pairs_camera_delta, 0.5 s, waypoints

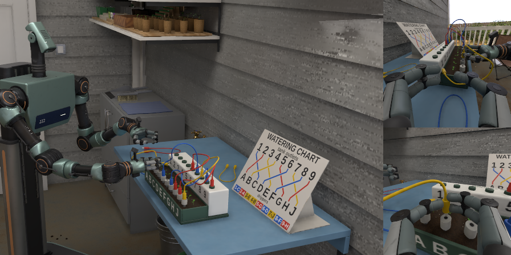R -147 143 2059, 77 -18 61, 64 14 -76, 5, tips 0 -14 129, 12 7 130, -12 10 131. L -192 68 2218, 57 36 -74, -82 22 -53, 22, tips 0 20 129, 12 -19 130, -12 -19 130. Base. Camera 842, 2 -96 -28

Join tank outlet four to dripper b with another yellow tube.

R: position x=+0 y=-23 z=-7 rotation rx=-0.7 ry=-0.3 rz=+0.8 grip=-5 thumb thumb_x=+0 thumb_y=+13 thumb_z=-7 index index_x=+0 index_y=-10 index_z=-6 middle middle_x=+0 middle_y=-13 middle_z=-7 | L: position x=+0 y=+0 z=+0 rotation rx=+0.5 ry=+0.2 rz=+0.0 grip=-1 thumb thumb_x=+0 thumb_y=-1 thumb_z=-1 index index_x=+0 index_y=-1 index_z=+0 middle middle_x=+0 middle_y=+0 middle_z=+0 | base forward=-1 left=+0 turn_left=+0.1
